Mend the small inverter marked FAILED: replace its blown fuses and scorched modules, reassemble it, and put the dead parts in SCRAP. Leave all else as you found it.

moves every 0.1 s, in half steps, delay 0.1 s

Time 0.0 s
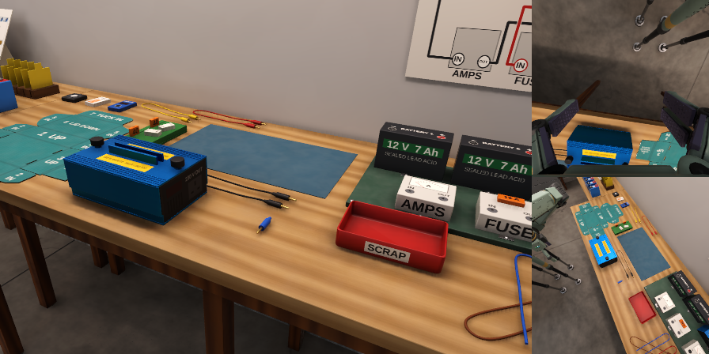C527 R399555362500600500404500528120e354522435

hold
B500499500
B502495498
B503490496
B505484495
B506480494
B508475492
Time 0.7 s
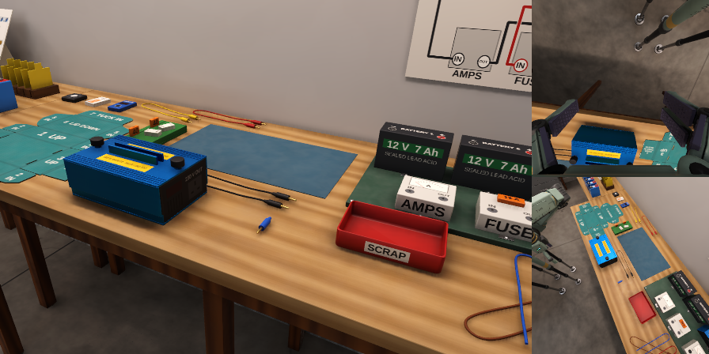C527 R405555361500600500404500529120e362522435

B509471490
B510467489
B511464489
B512462488
B513460487
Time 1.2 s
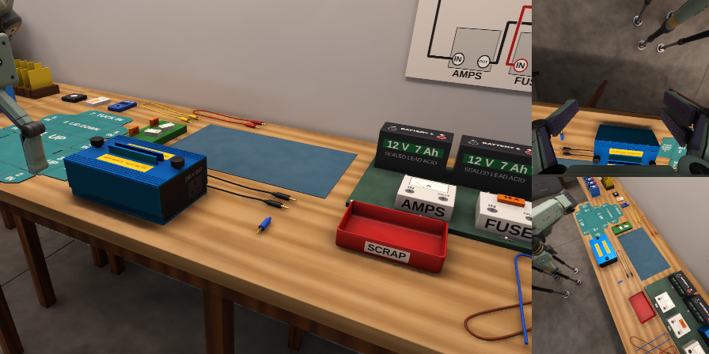C527 R425555357500600500406500533120e386522432

B513459486
B513457486
B513457486
B513458486
B512459486
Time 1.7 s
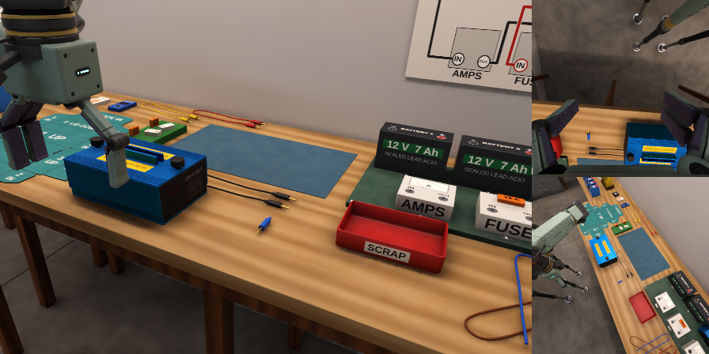C527 R451555350500600500407500538120e417522427

B512460487
B512463488
B511465489
B510468489
B508473491
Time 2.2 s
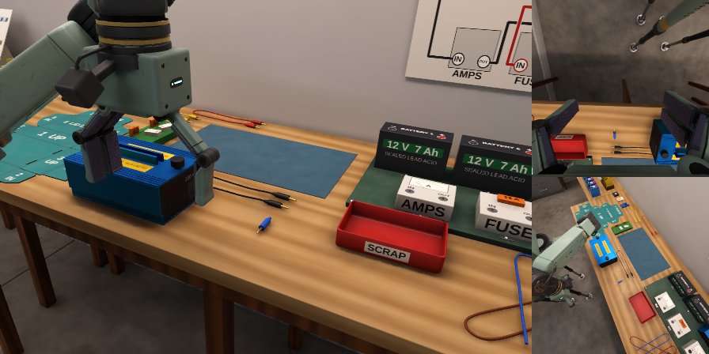C527 R475555343500600500409500542120e443522422

B507477492
B506481494
B505485495
B503490497
B501496499
